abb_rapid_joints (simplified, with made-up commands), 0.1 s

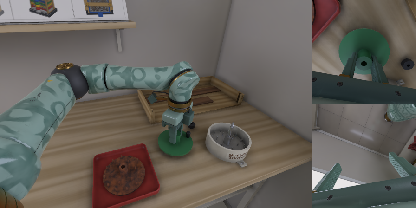R joints 125 15 64 106 18 127 6, 207 -580 1108, 0 0 -100, 0 100 0, 110. L joints 106 46 -92 103 -123 110 114, 514 218 929, 0 0 -100, 100 4 0, 31. Torso joints 241. Base. Head 37 33. Camera 180 53 1295, 67 50 -54, 60 -80 0
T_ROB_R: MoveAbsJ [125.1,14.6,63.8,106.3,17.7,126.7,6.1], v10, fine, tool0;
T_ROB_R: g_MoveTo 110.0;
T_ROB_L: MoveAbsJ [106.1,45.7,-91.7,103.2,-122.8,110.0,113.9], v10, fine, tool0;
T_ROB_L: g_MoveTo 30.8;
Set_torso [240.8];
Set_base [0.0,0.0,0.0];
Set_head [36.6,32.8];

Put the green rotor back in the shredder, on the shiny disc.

T_ROB_R: MoveAbsJ [125.2,14.7,63.8,106.3,17.7,126.7,6.1], v10, fine, tool0;
T_ROB_L: MoveAbsJ [108.2,45.2,-91.3,102.7,-122.2,112.0,113.0], v100, fine, tool0;
T_ROB_L: g_MoveTo 0.0;
Set_base [0.0,-0.1,0.0];
